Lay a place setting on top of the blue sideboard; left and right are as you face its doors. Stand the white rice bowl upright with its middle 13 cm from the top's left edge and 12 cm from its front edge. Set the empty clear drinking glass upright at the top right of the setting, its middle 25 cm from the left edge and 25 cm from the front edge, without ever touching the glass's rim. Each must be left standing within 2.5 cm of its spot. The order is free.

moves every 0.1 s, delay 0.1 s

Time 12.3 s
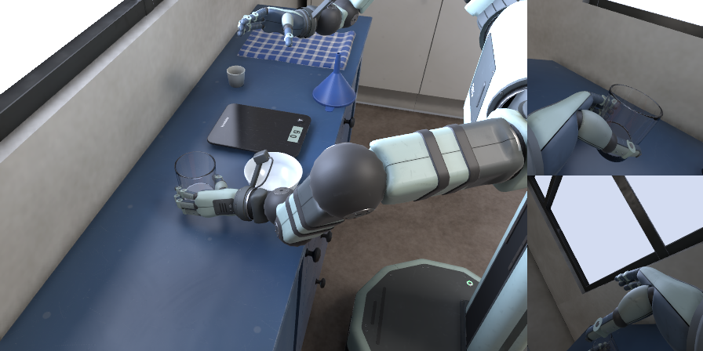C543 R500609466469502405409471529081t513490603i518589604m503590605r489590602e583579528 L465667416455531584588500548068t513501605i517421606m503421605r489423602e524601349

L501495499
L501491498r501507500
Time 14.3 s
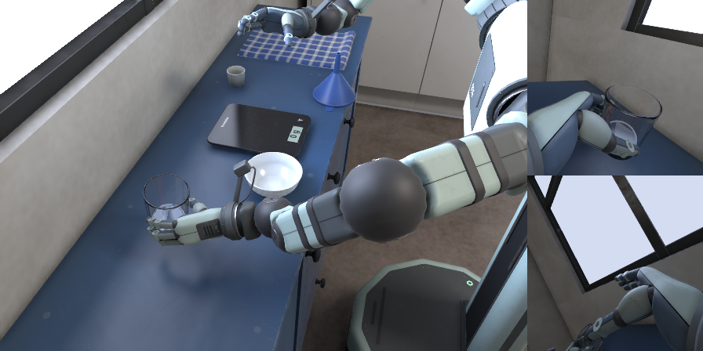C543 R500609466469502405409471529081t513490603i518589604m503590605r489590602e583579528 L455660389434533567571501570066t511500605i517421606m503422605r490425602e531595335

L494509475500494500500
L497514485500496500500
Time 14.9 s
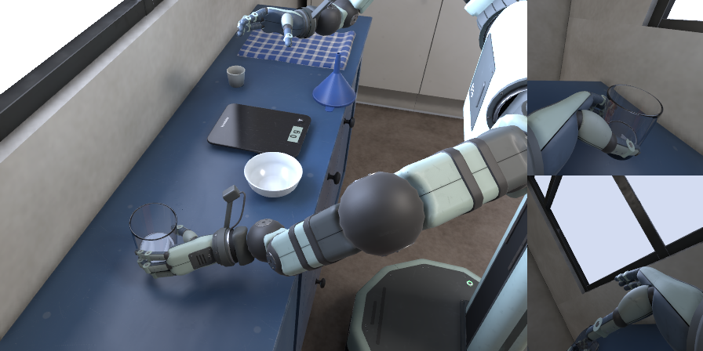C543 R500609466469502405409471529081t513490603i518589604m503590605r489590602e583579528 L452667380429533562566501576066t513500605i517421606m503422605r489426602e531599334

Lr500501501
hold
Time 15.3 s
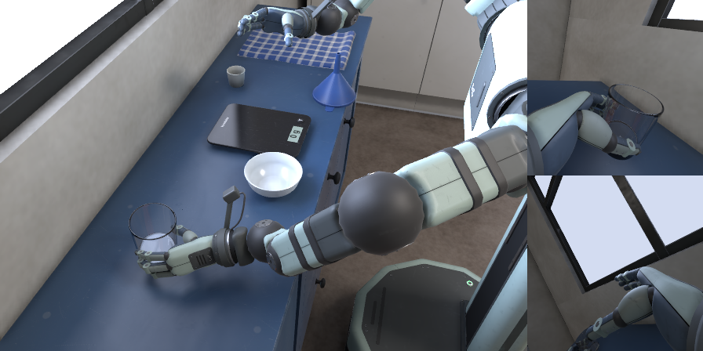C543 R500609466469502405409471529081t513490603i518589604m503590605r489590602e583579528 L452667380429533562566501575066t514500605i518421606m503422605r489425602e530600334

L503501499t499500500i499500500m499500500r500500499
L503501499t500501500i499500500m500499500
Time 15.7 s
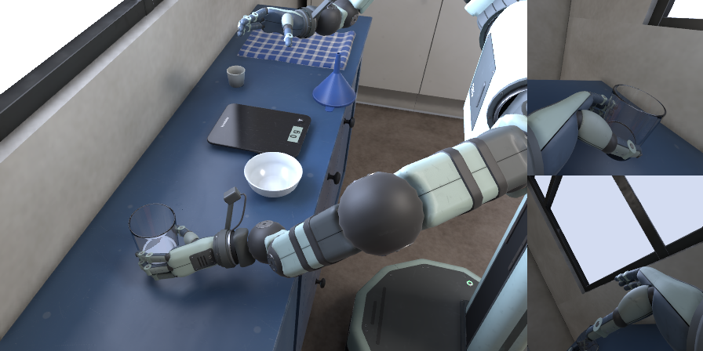C543 R500609466469502405409471529081t513490603i518589604m503590605r489590602e583579528 L452667379429534561566501575070t514503605i517419605m503421605r489425602e531600334

Lt500500501i500499500m500498500r500498500
Lt500504499i500495500m500494500r500494500
L501499500t500510497i500492499m500489500r500488500
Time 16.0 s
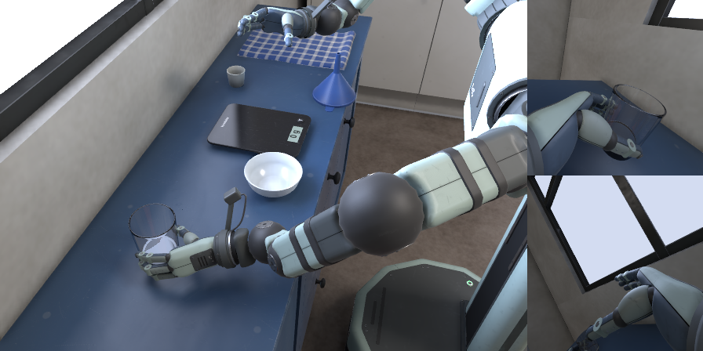C543 R500609466469502405409471529081t513490603i518589604m503590605r489590602e583579528 L452667379429534561566501575072t514503605i517418605m503420605r489423602e531600334

L504497498t499514494i500490496m500487497r501486498e502501497
L507494495t499512494i500491495m500489496r501485496e505499493
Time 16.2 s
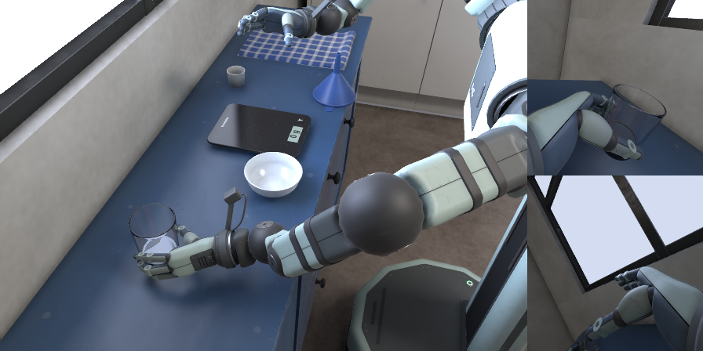C543 R500609466469502405409471529081t513490603i518589604m503590605r489590602e583579528 L452667379429534561566501575081t514509604i518412604m503412605r489415602e531600334

L514489490t499506497i500492496e510495486
L522485484499500501500i500492496
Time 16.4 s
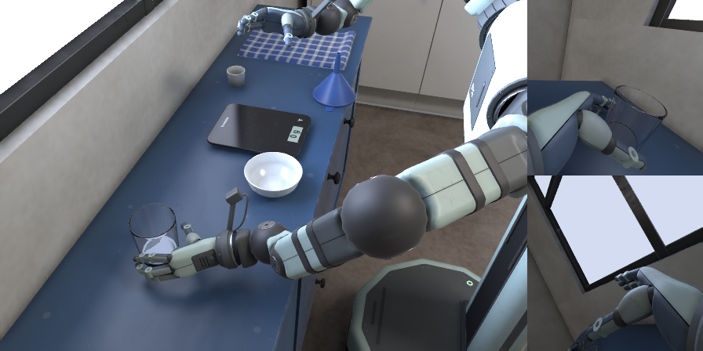C543 R500609466469502405409471529081t513490603i518589604m503590605r489590602e583579528 L453667378429534561566501576081t513516601i517410604m503407603r489408600e532600333

L525483484497502501500
L525484488494505502500
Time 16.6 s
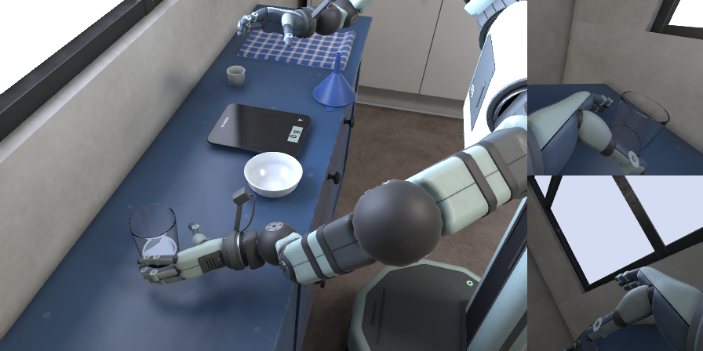C543 R500609466469502405409471529081t513490603i518589604m503590605r489590602e583579528 L459663374429534561566502575081t512518600i517406602m503404601r489403598e537596326

L520488493494506502500
L514493497495505502500
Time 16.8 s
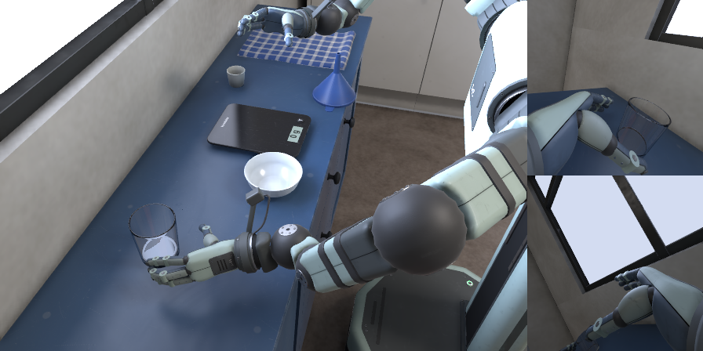C543 R500609466469502405409471529081t513490603i518589604m503590605r489590602e583579528 L463660372430535562568505573081t512518600i517405602m503404601r489403598e538595324

L507496499497503501500
hold
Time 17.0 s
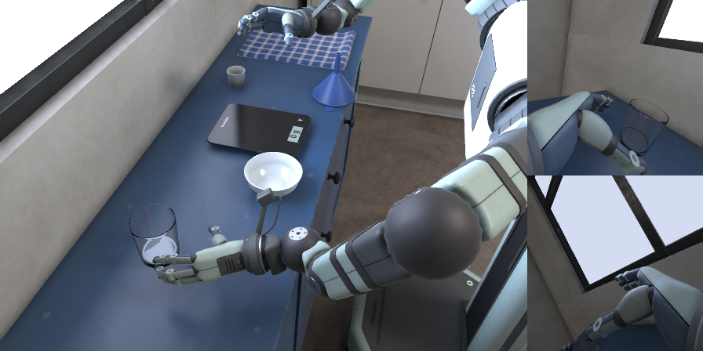C543 R500609466469502405409471529081t513490603i518589604m503590605r489590602e583579528 L466659371432537563570509570081t512518600i517405602m503404601r489403598e540594322

hold
L502499501t500499500i500500499r500501500
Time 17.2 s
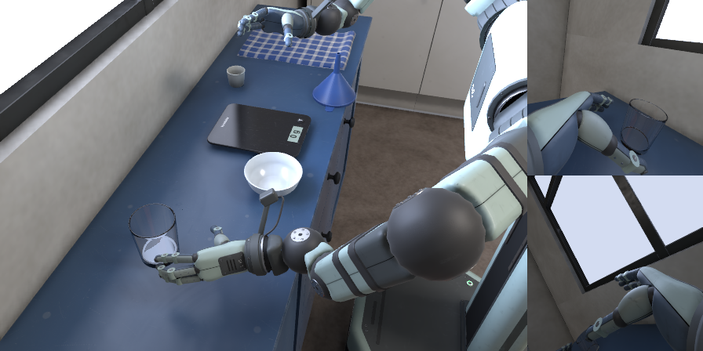C543 R500609466469502405409471529081t513490603i518589604m503590605r489590602e583579528 L466659371433537564571510569081t512518600i517405602m503404601r489403598e541594322

L505497501498501501500t500494503i500509503m500503502r500504502
L508496500496503501500t500491504i500512503m500507504r500507504
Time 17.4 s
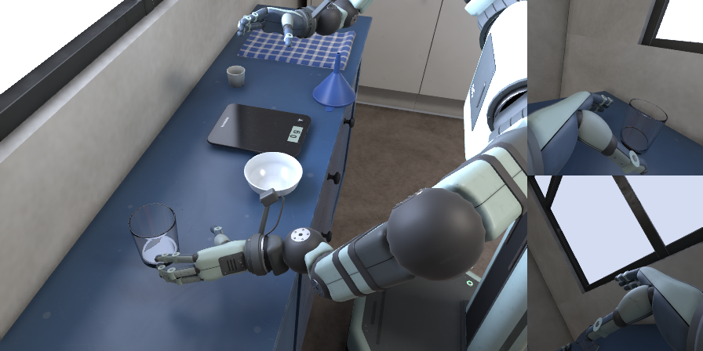C543 R500609466469502405409471529081t513490603i518589604m503590605r489590602e583579528 L466659371433537564571510569081t512517600i517407603m503404601r489403598e541594322

L512494500493506502500t500489504i501512502m500510504r500510504
L516493501491508503500t500488503i501509500m500511502r500511502
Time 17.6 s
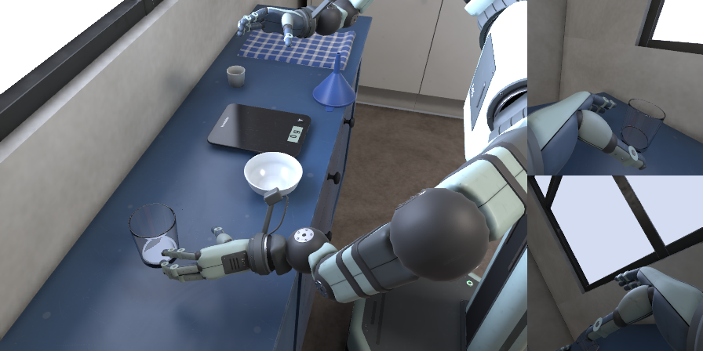C543 R500609466469502405409471529081t513490603i518589604m503590605r489590602e583579528 L468658371434539564573513567081t512512603i517418606m503408604r490408601e541594322

L519491503488510503500t500491501m500511500r500511501
L520491504486512504500i500506499m500511500r500510500
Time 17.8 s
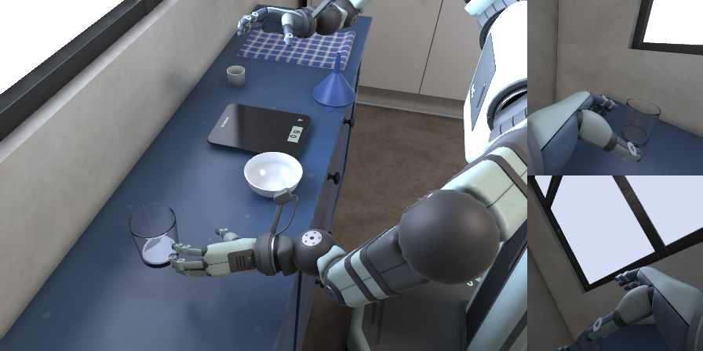C543 R500609466469502405409471529081t513490603i518589604m503590605r489590602e583579528 L472656371437543565577520561072t513504605i518424606m503415605r490415602e543593320

L520491506486513505500t500497499i500507499m500511500r500511500
L520493507486512505500t500495500i500510500m500511500r500511500
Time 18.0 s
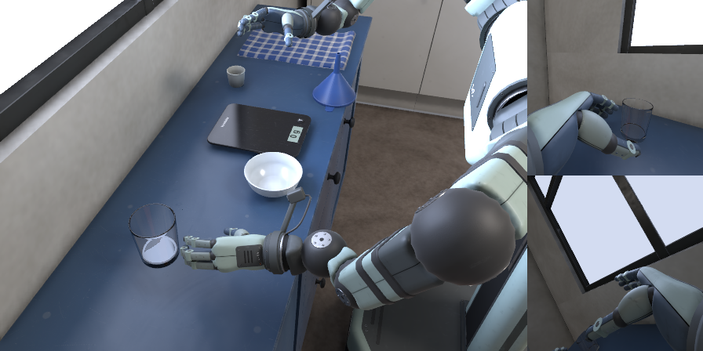C543 R500609466469502405409471529081t513490603i518589604m503590605r489590602e583579528 L476655372442548566581528551064t513501605i518427606m503422605r490422602e545591319

L519494508486512506500t500492500i500505500m500511500r500511500
L518495510487513506500t500490500i500505500m500507500r500507500
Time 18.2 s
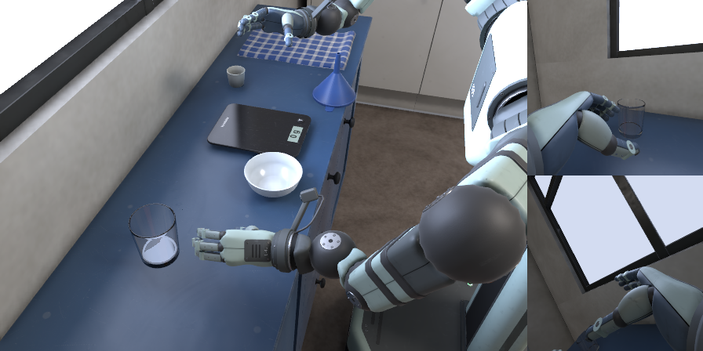C543 R500609466469502405409471529081t513490603i518589604m503590605r489590602e583579528 L481653374447553566585538537052t513497604i518434605m503431605r490431602e547589318

L517496511487514507500t500489500i500504500m500505500r500505500
L517496512488514507500t500497500i500503500m500501500r500504500
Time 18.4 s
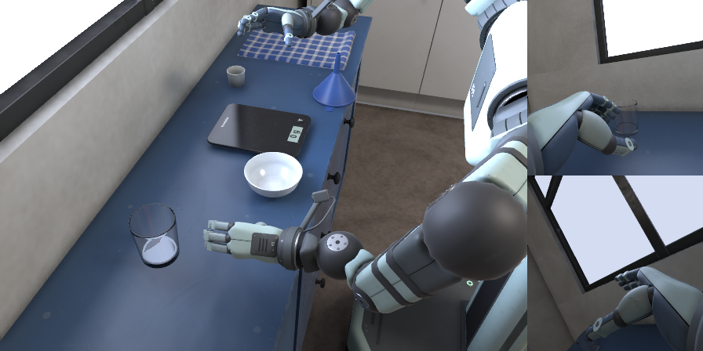C543 R500609466469502405409471529081t513490603i518589604m503590605r489590602e583579528 L484653376450556566586543528045t513492604i518435605m503434605r490434602e547588318

L517498512488513507500t501486498i500510498m500506499
L516498513488513508500t500499500i500501500m500502500
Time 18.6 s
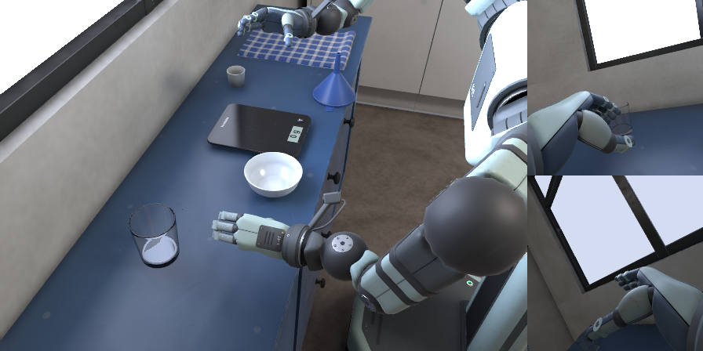C543 R500609466469502405409471529081t513490603i518589604m503590605r489590602e583579528 L488652379454560565585551512037t513487604i518439605m503436605r490436602e547586318

L516499515489514508500t500497500
L515500515489514508500i500496501
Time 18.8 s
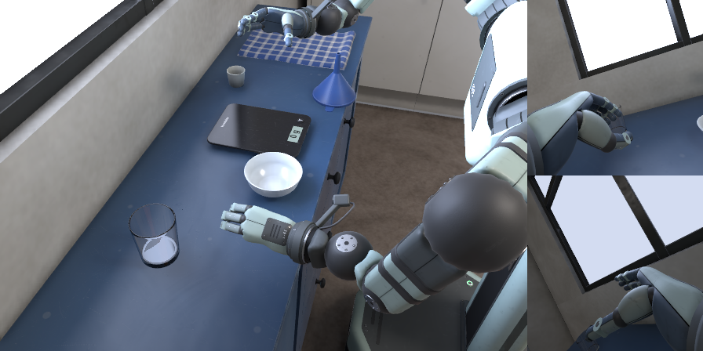C543 R500609466469502405409471529081t513490603i518589604m503590605r489590602e583579528 L491652381456562565583556503032t513484604i518440605m503438605r490437602e547586319

L515500515489514509500
L515500516489514509500
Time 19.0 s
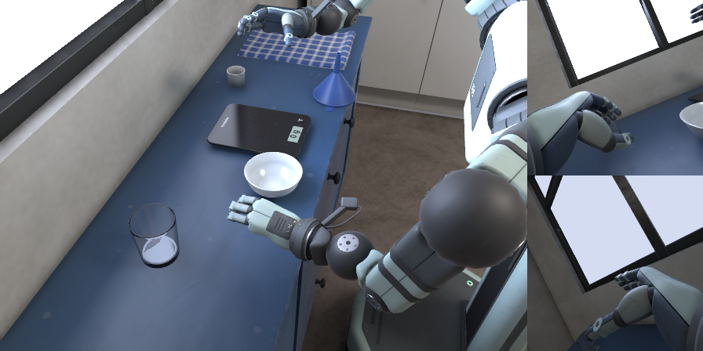C543 R500609466469502405409471529081t513490603i518589604m503590605r489590602e583579528 L494652384459565564579561489034t513484604i518438605m503437605r490437602e546585319

L516500517489514508500
L517500518489514508500
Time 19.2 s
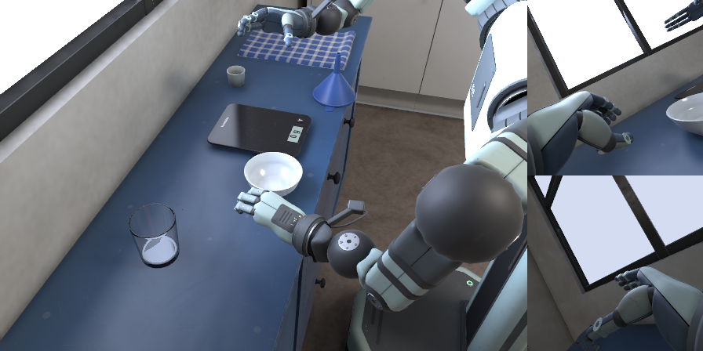C543 R500609466469502405409471529081t513490603i518589604m503590605r489590602e583579528 L497653387461567563573564477034t513484604i518438605m503437605r490437602e545585320

L518500518490514508500
L519500518490514509500
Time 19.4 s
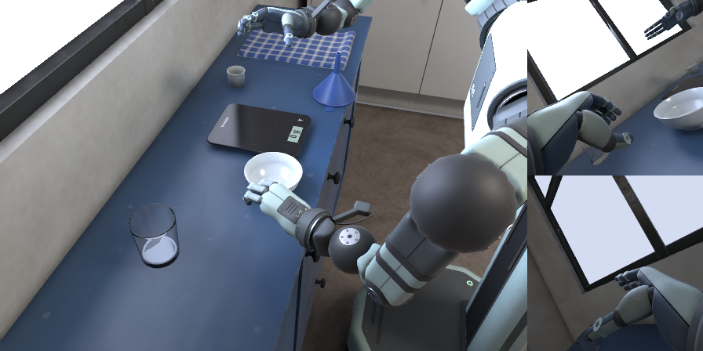C543 R500609466469502405409471529081t513490603i518589604m503590605r489590602e583579528 L500653391463570561566566464034t513484604i518438605m503437605r490437602e544583322

L520500518489514509500
L521499519489514508500
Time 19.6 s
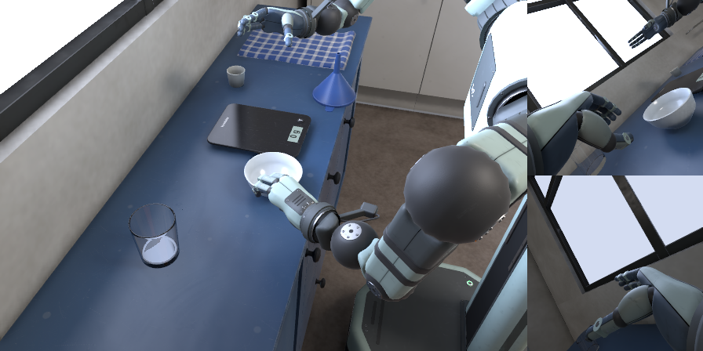C543 R500609466469502405409471529081t513490603i518589604m503590605r489590602e583579528 L505653396465572559555567450034t513484604i518438605m503437605r490437602e543581325

L522499519490513508500
L521499518491512508500
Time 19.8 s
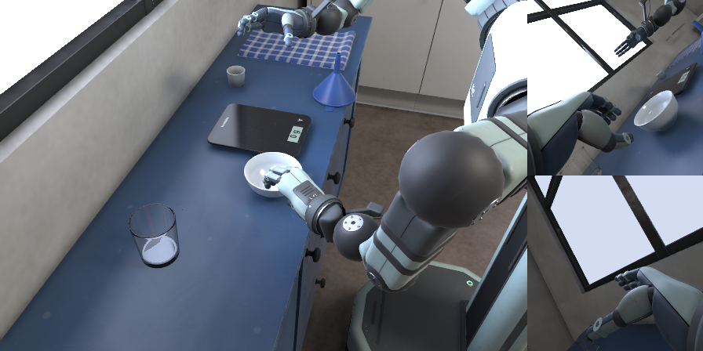C543 R500609466469502405409471529081t513490603i518589604m503590605r489590602e583579528 L509653399466574558547566442034t513484604i518438605m503437605r490437602e542580327

L518500516492510506500
L516499514494508505500
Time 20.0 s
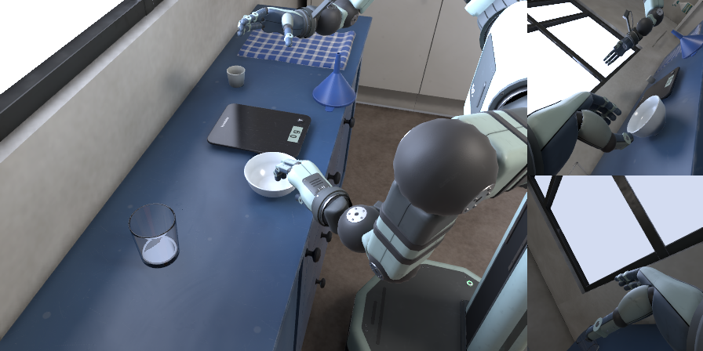C543 R500609466469502405409471529081t513490603i518589604m503590605r489590602e583579528 L513653402466576556538565434034t513484604i518438605m503437605r490437602e541578329

L512499510496506503500
L509499506497504502500
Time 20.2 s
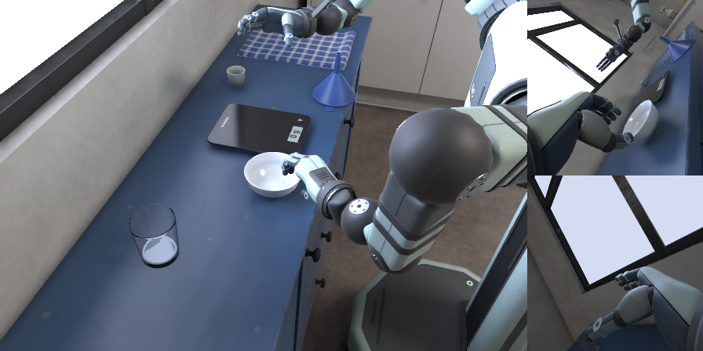C543 R500609466469502405409471529081t513490603i518589604m503590605r489590602e583579528 L516653405467577554533563430034t513484604i518438605m503437605r490437602e540577331

L505499503
hold
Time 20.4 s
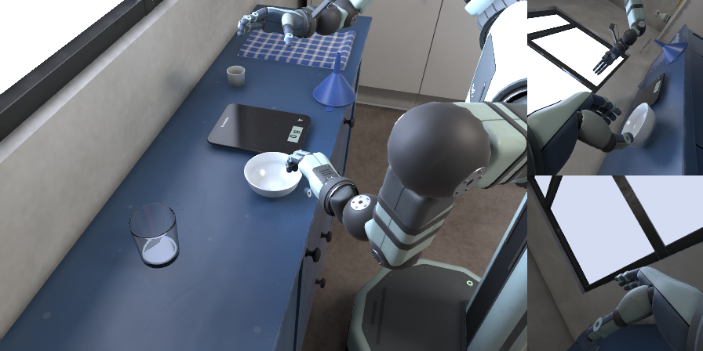C543 R500609466469502405409471529081t513490603i518589604m503590605r489590602e583579528 L517653406467578554530562428034t513484604i518438605m503437605r490437602e540576332

hold
hold
L498504503t500497500i500504500m500503500r500504500
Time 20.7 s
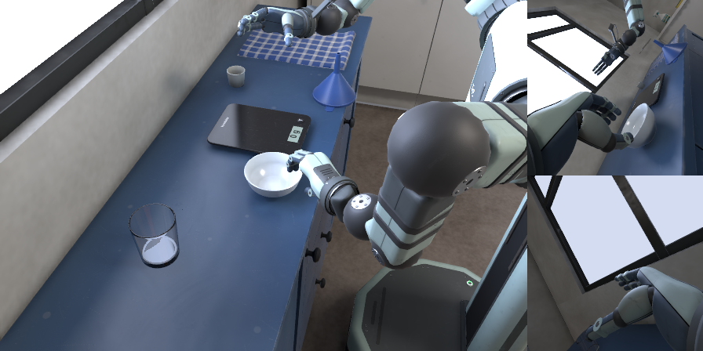C543 R500609466469502405409471529081t513490603i518589604m503590605r489590602e583579528 L517653406467578554530562428034t513484604i518438605m503437605r490437602e540576332

L495510507t500495500i500503500m500501500
L492518512t501483497i500510498m500505499
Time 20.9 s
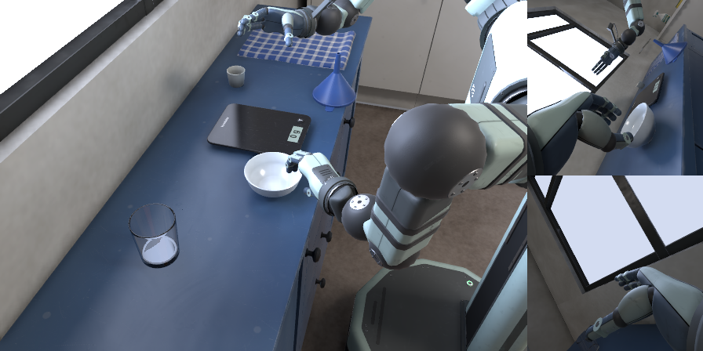C543 R500609466469502405409471529081t513490603i518589604m503590605r489590602e583579528 L517654407467578554530562428031t513483604i518440606m503438605r490439602e539577333

L489523515500501501500t500499500i500501500m500502500
L490525514t500493498i500505499m500504499
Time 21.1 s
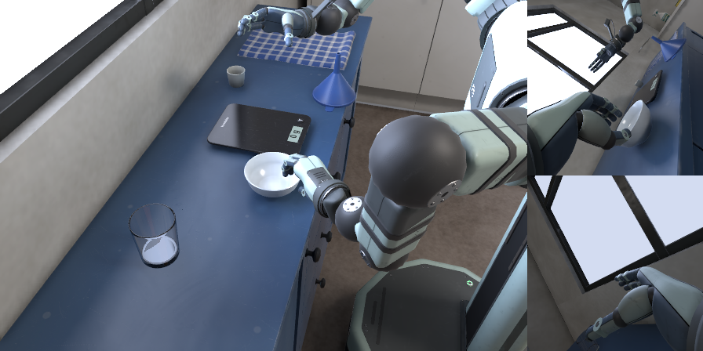C543 R500609466469502405409471529081t513490603i518589604m503590605r489590602e583579528 L515659410467578554530562428019t513474603i518444605m503440605r490441602e536581334

L493524511t499506502i500497501m500500501
L496518508t500505501
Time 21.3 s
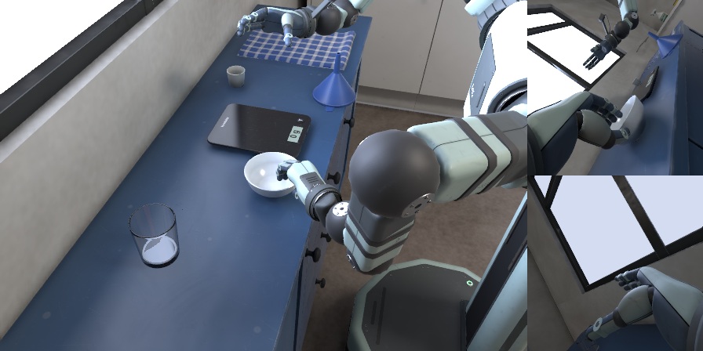C543 R500609466469502405409471529081t513490603i518589604m503590605r489590602e583579528 L512664413468578554529562427018t513474603i518445605m503442605r490441602e532587336

L499512505
L500505502
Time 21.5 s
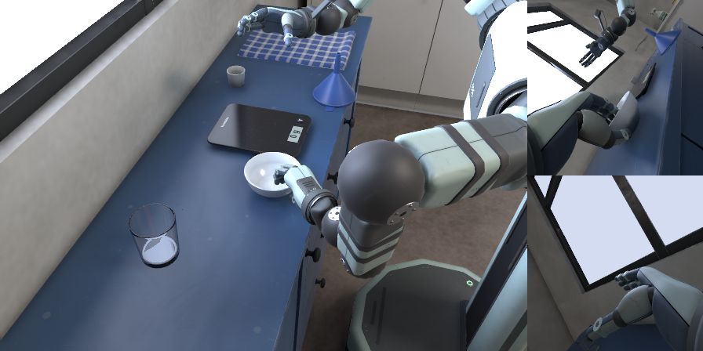C543 R500609466469502405409471529081t513490603i518589604m503590605r489590602e583579528 L512668414467578554529562428024t513479604i518443605m503441606r490441602e530591338

Lt500501500i500499500
L501499500
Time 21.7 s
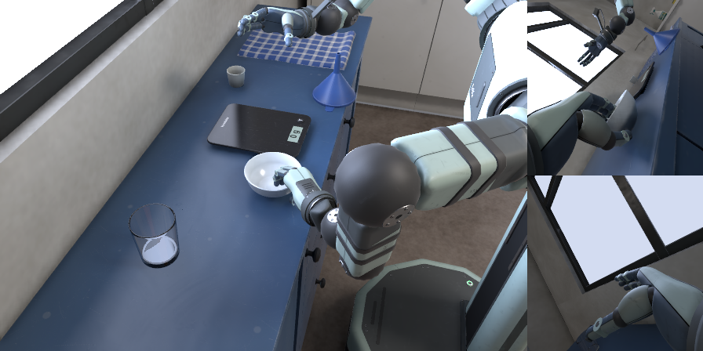C543 R500609466469502405409471529081t513490603i518589604m503590605r489590602e583579528 L511669414467578554529562427026t513480604i518441606m503441606r490441602e529593338

hold
Lt500498500i500503500m500503500r500502500
Lt500495500i500506500m500506500r500506500
Lm500506500
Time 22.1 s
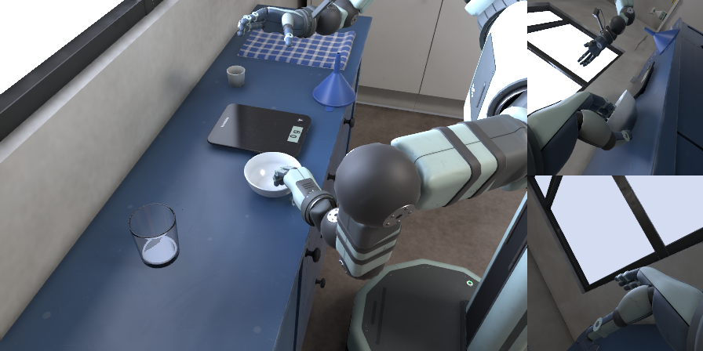C543 R500609466469502405409471529081t513490603i518589604m503590605r489590602e583579528 L511669414467578554529562428025t513480604i518442606m503441606r490441602e529593338

Lt500495500i500506500m500506500r500506500
Lt500496500i500506500m500506500r500506500
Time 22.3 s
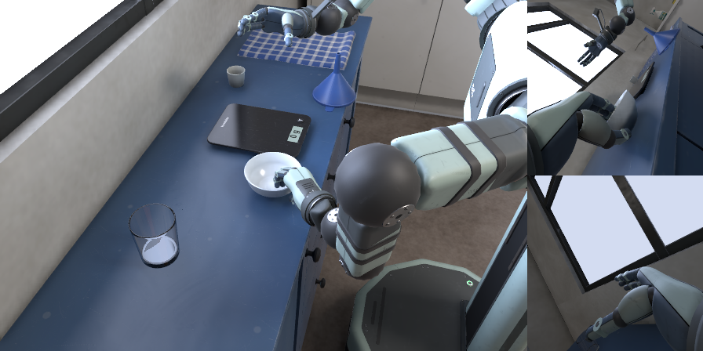C543 R500609466469502405409471529081t513490603i518589604m503590605r489590602e583579528 L511669414467578554529562428018t513476604i518446606m503446606r490446602e529593338

Lt500496500i500506500m500506500r500506500
Lt500496500i500506499m500506499r500506500
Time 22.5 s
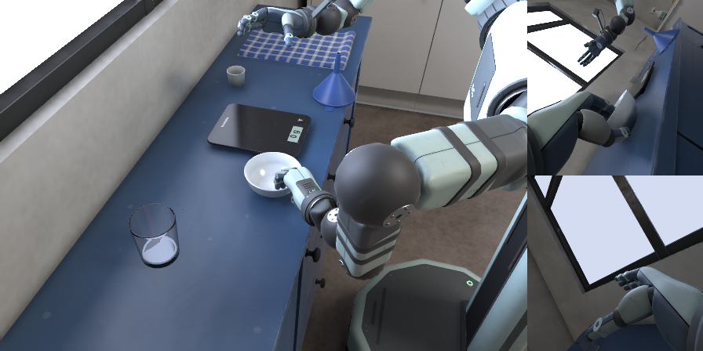C543 R500609466469502405409471529081t513490603i518589604m503590605r489590602e583579528 L511669414467578554529562428012t513474604i518449606m503449606r490449603e529593338

Lt500496500i500506499m500506499r500506500
Lt500495500i500504500m500505500r500505500
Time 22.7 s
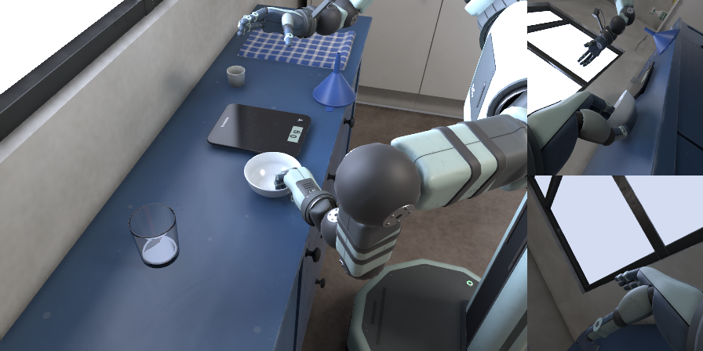C543 R500609466469502405409471529081t513490603i518589604m503590605r489590602e583579528 L511669414467578554529562428005t513471605i518454605m503454605r490453603e529593338

Lt500494498i499503499m500501499r500505499
Lt502480491i499511494m501504497
